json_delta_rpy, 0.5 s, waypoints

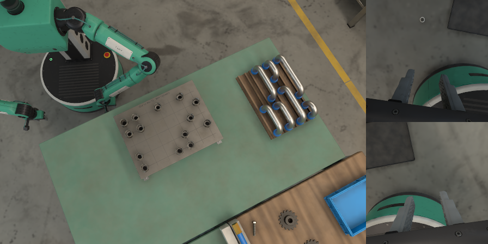R 417 -173 423, 0 -1 -100, 0 -100 1, 42. L 364 268 420, -1 -1 -100, -1 -100 1, 42. Base. Camera 915 710 2081, -24 1 -97, 8 100 -1

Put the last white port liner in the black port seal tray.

{"right": {"position": {"x": 0.3, "y": 0.6, "z": -123.2}}, "left": {"position": {"x": 0.3, "y": 0.0, "z": -123.2}}, "base": {"forward": -0.1, "left": 0.0, "turn_left": 0.0}}
